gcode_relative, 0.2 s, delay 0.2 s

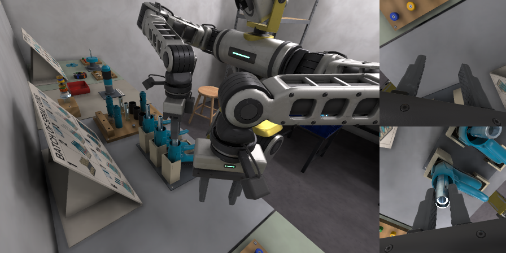R 415 61 174, 0 0 -100, -71 -70 0, 18. L 469 290 184, 0 0 -100, 76 -65 0, 48. Base. Camera 672 426 497, -54 -63 -56, -80 60 8

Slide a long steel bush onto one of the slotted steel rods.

T1 G91 G1 X0.0 Y0.0 Z-1.5 A0.0 B0.0 C0.0 S9.3
